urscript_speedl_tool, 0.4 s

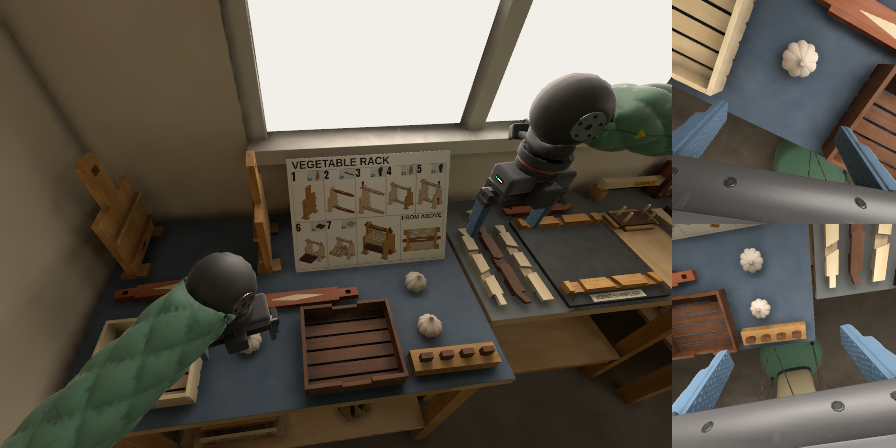R 304 391 383, 0 100 0, 98 0 22, 110. L -162 566 242, -10 99 6, 93 7 36, 110. Camera 711, 2 72 69, 100 -2 0

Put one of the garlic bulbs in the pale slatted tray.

speedl(in_tool([0.000, 0.000, 0.000, 0.00, 0.00, 0.00]), a=5) # right
rq_move(0) # right
speedl(in_tool([0.011, 0.020, -0.004, 0.03, 0.02, 0.02]), a=5) # left
rq_move(0) # left
